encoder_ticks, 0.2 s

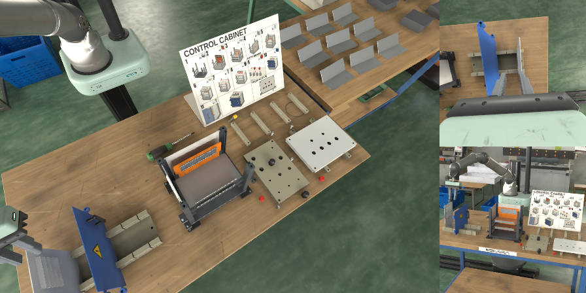R joints 38 52 32 56 -22 63 -13, 714 -267 241, 27 -1 -96, 2 -100 2, 28. Torso joints 593. Base. Camera 933 60 750, -40 26 -88, 52 86 2
2477,2635,2409,2681,1797,2763,1895,28,593,0,0,2048

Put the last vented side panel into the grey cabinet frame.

2490,2650,2410,2655,1802,2765,1870,28,593,0,0,2048
